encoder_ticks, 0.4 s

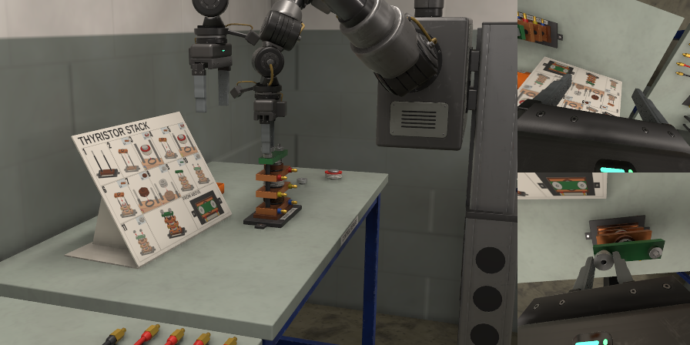R joints 123 -11 -118 105 -49 23 19, 415 47 191, 0 0 -100, 12 -99 0, 33. L joints 143 39 -129 118 -70 34 161, 448 312 328, 0 0 -100, 0 100 0, 110. Torso joints 747. Base. Camera -77 1574 487, 31 -92 -22, -95 -32 0
3442,1927,708,3242,1488,2308,2267,33,3677,2493,579,3389,1246,2432,3875,110,747,0,0,2048

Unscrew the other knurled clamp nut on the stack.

3480,1908,657,3249,1564,2323,1684,24,3675,2492,580,3388,1247,2432,3876,110,748,0,0,2048
